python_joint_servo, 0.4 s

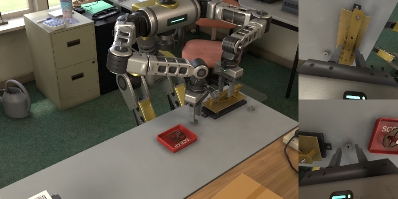R joints 90 45 -100 106 -92 80 -137, 431 -177 817, 0 1 -100, 31 -95 -1, 42. L joints 89 15 -90 93 88 -90 -12, 421 3 858, 0 0 -100, -100 0 0, 40. Torso joints 323. Base. Camera 1232 -1039 1634, -66 52 -54, 62 79 0
right.servo_j([1.573, 0.779, -1.741, 1.842, -1.613, 1.402, -2.389])
right.gripper.move(0.042)
left.servo_j([1.547, 0.264, -1.575, 1.631, 1.544, -1.563, -0.202])
left.gripper.move(0.040)
torso.move(0.323)
base.move(0.000, 0.000, 0.000)

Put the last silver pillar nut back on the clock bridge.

right.servo_j([1.573, 0.778, -1.741, 1.841, -1.613, 1.402, -2.390])
left.servo_j([1.574, 0.284, -1.535, 1.622, 1.570, -1.602, 0.127])
